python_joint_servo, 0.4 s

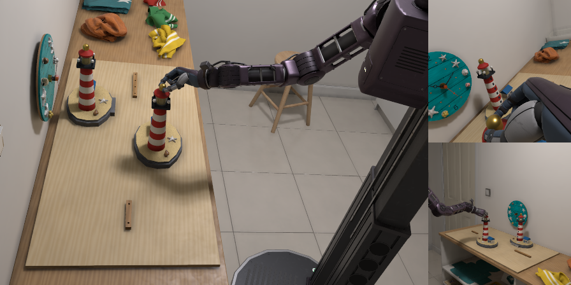R joints 30 8 -42 74 -26 -46 129, 643 -15 276, 65 54 -53, 65 -76 1, 8, tips 13 25 104, 13 53 105, 6 36 61, -8 34 55, -18 33 49. Torso joints 920. Base. Camera 334 1066 1032, 9 -76 -64, -95 -25 17
arm.servo_j([0.526, 0.146, -0.737, 1.295, -0.454, -0.806, 2.243])
arm.gripper.move(0.008)
arm.move_thumb(0.013, 0.025, 0.104)
arm.move_index(0.013, 0.053, 0.105)
arm.move_middle(0.006, 0.036, 0.061)
arm.move_ring(-0.008, 0.034, 0.055)
arm.move_little(-0.018, 0.033, 0.049)
torso.move(0.920)
base.move(0.000, 0.000, 0.000)

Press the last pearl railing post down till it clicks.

arm.servo_j([0.512, 0.066, -0.701, 1.265, -0.584, -0.912, 2.319])
arm.gripper.move(0.000)
arm.move_thumb(0.015, 0.045, 0.097)
arm.move_index(0.017, 0.033, 0.097)
arm.move_middle(0.006, 0.036, 0.056)
arm.move_ring(-0.008, 0.034, 0.051)
arm.move_little(-0.017, 0.033, 0.046)
